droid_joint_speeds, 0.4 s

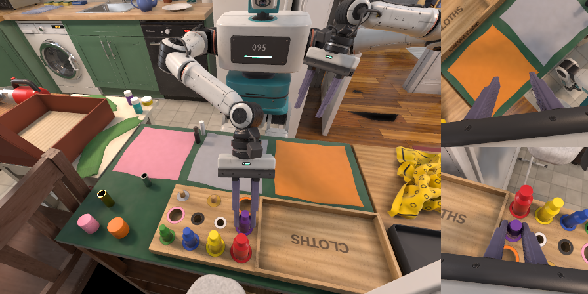R joints 101 1 -110 62 -101 57 59, 680 32 66, 57 9 -82, 16 -99 0, 28. L joints 122 65 -88 139 110 -85 42, 332 181 178, 28 -19 -94, -56 -83 0, 62. Torso joints 204. Base. Camera 913 46 553, -69 -19 -70, -22 97 -5

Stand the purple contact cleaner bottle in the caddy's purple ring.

[-0.03, 0.00, -0.02, 0.00, -0.03, -0.03, 0.02, 0.84, 0.00, 0.00, 0.00, 0.00, 0.00, 0.00, 0.00, 0.52, 0.000, 0.000, 0.000, 0.000]
